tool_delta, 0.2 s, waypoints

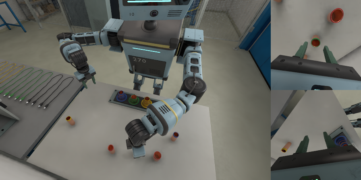R -302 580 557, 1 100 1, 74 -1 68, 51. L 4 637 171, -1 100 -1, 20 0 -98, 55. Base. Camera 727, 0 75 66, 100 0 0

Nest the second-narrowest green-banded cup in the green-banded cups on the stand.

R510493500501501500500 L500500499501500500500 B500500500
